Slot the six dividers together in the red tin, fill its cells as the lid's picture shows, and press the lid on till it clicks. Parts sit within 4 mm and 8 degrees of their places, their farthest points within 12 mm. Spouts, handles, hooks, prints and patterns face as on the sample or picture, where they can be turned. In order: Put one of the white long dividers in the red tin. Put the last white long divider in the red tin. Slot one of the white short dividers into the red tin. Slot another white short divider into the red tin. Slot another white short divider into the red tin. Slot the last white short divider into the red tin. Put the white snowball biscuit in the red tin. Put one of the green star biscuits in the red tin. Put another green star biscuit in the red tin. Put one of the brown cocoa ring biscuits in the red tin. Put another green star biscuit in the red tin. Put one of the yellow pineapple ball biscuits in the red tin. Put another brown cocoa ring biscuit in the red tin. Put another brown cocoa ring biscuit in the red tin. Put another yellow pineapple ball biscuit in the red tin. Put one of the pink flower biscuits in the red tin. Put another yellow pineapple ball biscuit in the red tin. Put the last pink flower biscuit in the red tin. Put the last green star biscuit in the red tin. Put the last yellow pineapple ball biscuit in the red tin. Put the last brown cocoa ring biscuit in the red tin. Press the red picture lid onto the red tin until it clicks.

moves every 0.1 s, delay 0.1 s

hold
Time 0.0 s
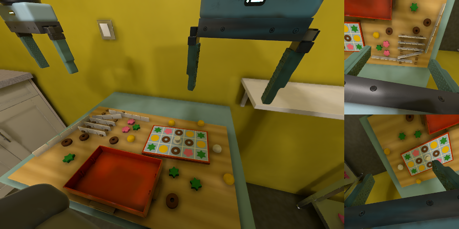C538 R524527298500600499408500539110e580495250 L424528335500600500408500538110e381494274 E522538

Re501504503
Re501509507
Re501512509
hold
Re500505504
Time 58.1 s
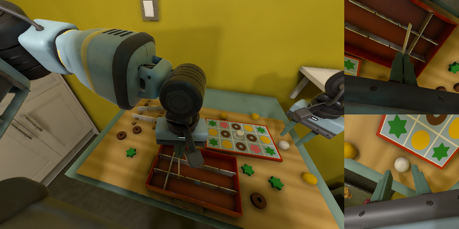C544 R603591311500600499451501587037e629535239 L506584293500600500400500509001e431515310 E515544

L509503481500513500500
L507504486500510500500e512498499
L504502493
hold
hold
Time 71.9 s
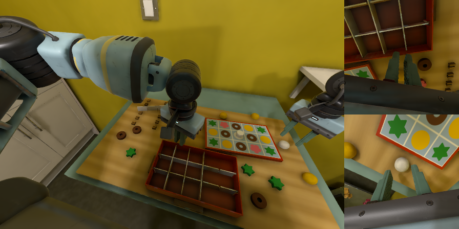C544 R603591311500600499451501587037e629535239 L506587310500600500424500565011e429520311 E515544

L477500539501518500500e481503498
L478500540501517500500
L477500540500518501500
L477500539500518501500
L477500539501518500500
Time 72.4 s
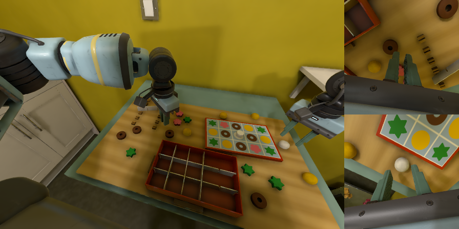C544 R603590311500600499451501587037e629535239 L493587331500600500449500586011e419524311 E515544

L477500539501518500500
L477500539500518500500e496505500
L478501537500517500500e500503501
L480502535501516500500
L484505527501512500500
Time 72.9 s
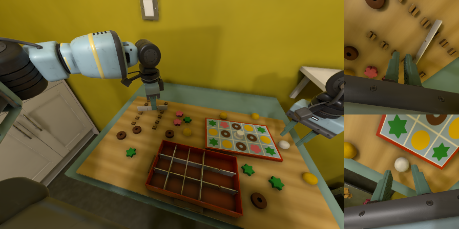C544 R603590311500600499451501587037e629535239 L480587353500600500480500598011e415528311 E515544

L489508518501508500500
L495506509500504500500
hold
hold
hold
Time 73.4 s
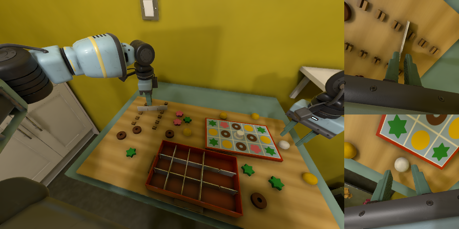C544 R603591311500600499451501587037e629535239 L475590362500600500494500600011e416531311 E515544

L500508499501500500500
L500516499
L499517500
L500512500
L500507500
